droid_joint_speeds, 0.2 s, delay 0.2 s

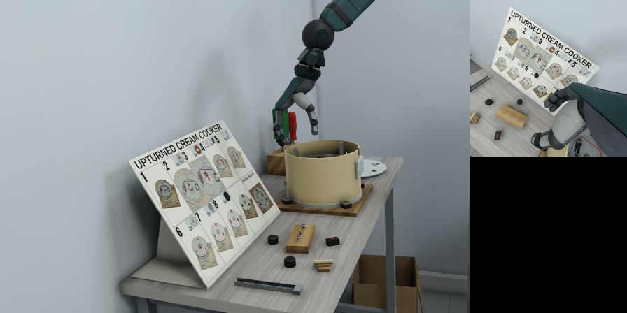R joints 54 34 95 30 33, 428 -455 241, 16 35 -92, 13 -93 -33, 55, tips 15 12 124, 24 82 125, 7 82 125. Torso joints 720. Base. Camera 1490 23 499, -82 -52 -25, -51 86 -10

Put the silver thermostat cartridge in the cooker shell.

[0.35, -0.02, -0.18, 0.00, -0.26, 0.41, 0.000, 0.000, 0.000, 0.000, 0.000, 0.000, 0.000, 0.000, 0.000, 0.000, 0.000, 0.000, 0.00]
